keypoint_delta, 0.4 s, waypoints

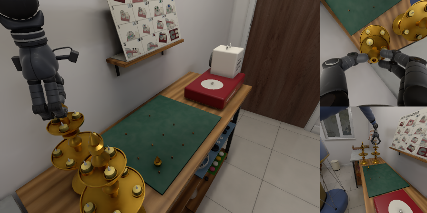R -291 267 391, -5 100 1, 30 2 -95, 26, tips 0 -25 160, 15 24 161, -15 23 160. Base. Camera 1373, -3 57 82, 100 5 0

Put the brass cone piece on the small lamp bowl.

R500520500505500485496500513t500508496i500493497m500493496 B500500500
